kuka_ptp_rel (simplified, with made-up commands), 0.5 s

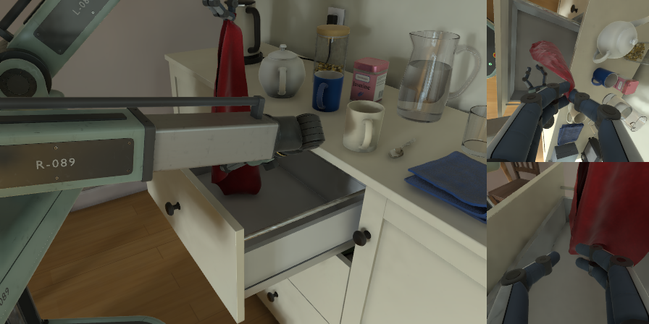R joints -29 79 208 51 -100 -21, 436 260 760, -62 53 -58, 65 76 0, 22, tips 0 -20 145, 12 19 146, -12 19 146. L joints 23 132 38 -2 -112 -164, 439 340 1095, 30 16 -94, 72 61 33, 0, tips 0 7 147, 12 -3 148, -12 -4 148. Torso joints 511. Camera 436 -549 1225, 3 87 -50, 100 -4 0

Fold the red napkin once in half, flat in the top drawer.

R: PTP_REL {A1 -1.39, A2 -1.10, A3 -39.4, A4 2.06, A5 6.87, A6 3.74}
R: GRIP(22.2)
L: GRIP(0.1)
